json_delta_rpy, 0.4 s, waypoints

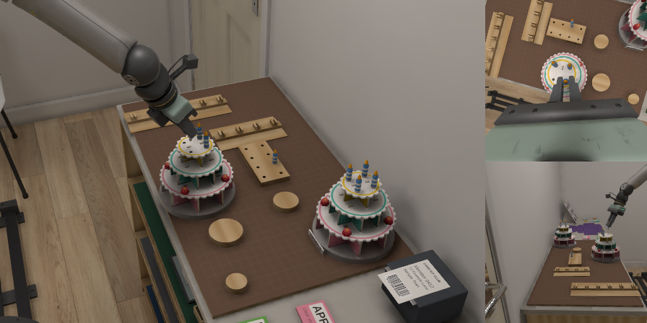R 578 -126 217, 45 16 -88, 33 -94 0, 11. Base. Camera 268 -1200 1004, 30 73 -62, 93 -37 1

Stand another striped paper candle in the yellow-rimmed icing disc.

{"arm": {"position": {"x": -1.0, "y": -1.5, "z": -24.2}, "rotation": {"roll": 0.0, "pitch": 0.2, "yaw": -0.1}, "grip": 0.07}, "base": {"forward": 0.0, "left": 0.6, "turn_left": 0.0}}
